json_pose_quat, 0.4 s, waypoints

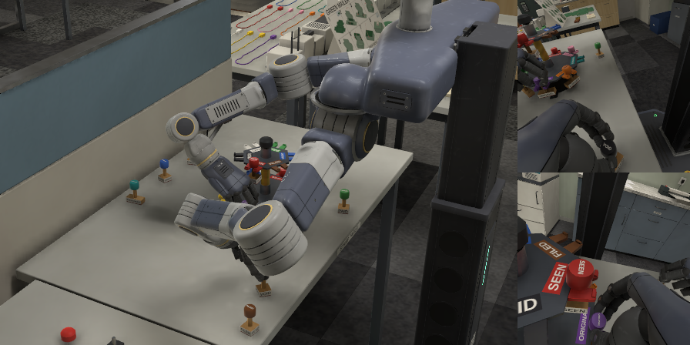R 386 33 83, -10 -34 -93, -96 28 0, 17, tips 15 29 124, 24 62 125, 7 60 125, -10 43 56, -22 41 51. L 241 223 58, -40 -7 -91, -17 99 0, 17, tips 15 -30 124, 24 -62 126, 6 -62 125, -10 -41 61, -21 -40 56. Base. Camera -366 1414 1005, 41 -78 -47, -89 -46 1
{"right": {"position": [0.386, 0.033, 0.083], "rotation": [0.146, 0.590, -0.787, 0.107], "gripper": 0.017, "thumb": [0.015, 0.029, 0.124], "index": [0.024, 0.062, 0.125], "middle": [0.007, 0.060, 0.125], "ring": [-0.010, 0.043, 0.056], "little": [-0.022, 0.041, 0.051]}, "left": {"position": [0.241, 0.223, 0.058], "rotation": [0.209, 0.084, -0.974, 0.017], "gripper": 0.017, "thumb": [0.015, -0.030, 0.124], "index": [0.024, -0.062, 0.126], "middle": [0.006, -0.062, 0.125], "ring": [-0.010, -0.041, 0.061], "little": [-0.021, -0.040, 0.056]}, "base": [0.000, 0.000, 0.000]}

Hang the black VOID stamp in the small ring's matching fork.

{"right": {"gripper": 0.002, "thumb": [0.016, 0.042, 0.121], "index": [0.022, 0.057, 0.123], "middle": [0.006, 0.052, 0.121], "little": [-0.021, 0.041, 0.051]}, "left": {"position": [0.241, 0.223, 0.091], "gripper": 0.002, "thumb": [0.016, -0.045, 0.120], "index": [0.023, -0.054, 0.124], "middle": [0.006, -0.057, 0.123], "ring": [-0.010, -0.042, 0.058], "little": [-0.021, -0.040, 0.053]}}
